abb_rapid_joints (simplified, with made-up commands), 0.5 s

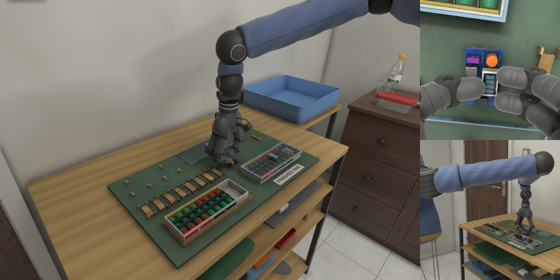R joints 104 39 -117 103 -70 6 61, 760 -241 33, 0 0 -100, -2 100 0, 10, tips 0 -17 159, 15 16 160, -15 16 160. Torso joints 638. Base. Camera 288 308 520, 61 -61 -50, -70 -71 1
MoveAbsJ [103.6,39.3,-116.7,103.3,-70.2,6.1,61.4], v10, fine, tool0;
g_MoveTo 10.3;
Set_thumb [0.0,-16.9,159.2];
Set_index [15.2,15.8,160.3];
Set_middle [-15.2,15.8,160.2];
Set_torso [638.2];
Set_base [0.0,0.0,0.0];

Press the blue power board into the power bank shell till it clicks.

MoveAbsJ [102.5,39.1,-116.9,102.6,-69.5,5.4,61.0], v20, fine, tool0;
g_MoveTo 0.0;
Set_thumb [0.0,6.0,143.2];
Set_index [15.2,-3.3,150.3];
Set_middle [-15.2,-3.2,150.2];
